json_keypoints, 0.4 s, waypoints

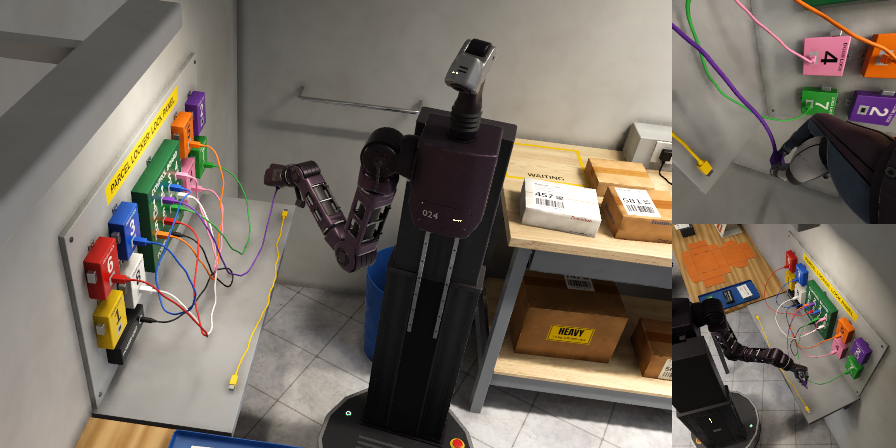R -195 -507 1019, -73 -12 -68, 15 -99 0, 2, tips 11 28 105, 13 48 106, 5 38 53, -8 35 48, -18 35 43. Base. Camera 1429 54 2152, -79 -18 -59, -28 96 8
{"arm": {"points": [-107.4, -493.4, 1100.5, -196.4, -496.2, 1019.3, -192.9, -518.4, 1019.4], "thumb": [11.1, 28.1, 105.1], "index": [13.2, 48.4, 106.0], "middle": [5.4, 37.8, 52.8], "ring": [-8.1, 35.4, 47.8], "little": [-18.1, 34.7, 43.3]}, "base": [0.0, 0.0, 0.000]}

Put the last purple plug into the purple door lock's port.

{"arm": {"points": [-107.6, -495.2, 1171.5, -197.6, -500.2, 1091.6, -194.0, -520.3, 1091.5], "thumb": [13.8, 41.8, 101.2], "index": [15.4, 35.3, 101.3], "middle": [5.4, 37.8, 52.7], "ring": [-8.2, 34.7, 48.1], "little": [-17.9, 34.7, 43.4]}, "base": [0.1, -0.1, 0.000]}
